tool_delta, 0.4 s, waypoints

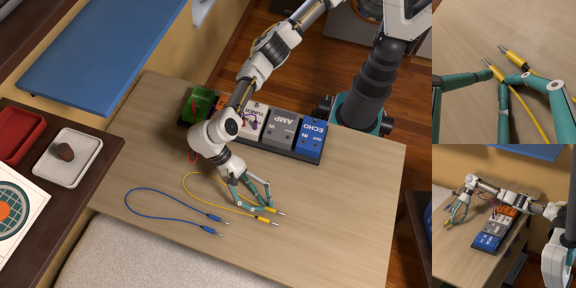R 118 1046 441, 58 71 -40, -74 66 11, 15, tips 0 -24 200, 6 4 200, -9 4 201. Base. Camera 1842, -2 84 53, 100 2 0

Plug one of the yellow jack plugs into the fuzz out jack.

R500497498500500500498t500500500i490501497m504502500 B500500500
